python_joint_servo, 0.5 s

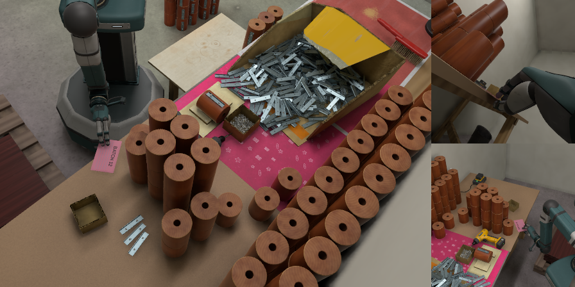R joints -8 70 123 -107 4, 579 91 685, 83 16 -53, 54 2 84, 7, tips 16 34 125, 21 56 126, 4 57 125. Torso joints 487. Camera 1257 301 1829, -51 13 -85, 5 99 13
arm.servo_j([-0.140, 1.214, 2.145, -1.872, 0.068])
arm.gripper.move(0.007)
arm.move_thumb(0.016, 0.034, 0.125)
arm.move_index(0.021, 0.056, 0.126)
arm.move_middle(0.004, 0.057, 0.125)
torso.move(0.487)

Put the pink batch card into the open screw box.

arm.gripper.move(0.000)
arm.move_thumb(0.016, 0.050, 0.120)
arm.move_index(0.021, 0.044, 0.123)
arm.move_middle(0.004, 0.051, 0.123)
